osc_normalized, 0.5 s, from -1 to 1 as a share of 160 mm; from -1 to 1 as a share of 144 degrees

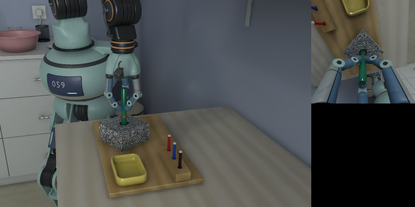R 371 334 117, 0 0 -100, -34 -94 0, 8, tips 0 -12 146, 9 7 146, -12 5 145. Base. Camera 1126 563 446, -91 -17 -38, -19 98 2

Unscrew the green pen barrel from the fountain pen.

[0.004, 0.000, 0.018, 0.000, 0.000, 0.000, 1.00, 0.000, -0.030, 0.026, 0.028, 0.024, 0.033, -0.031, 0.014, 0.032, 0.000, 0.000, 0.000]
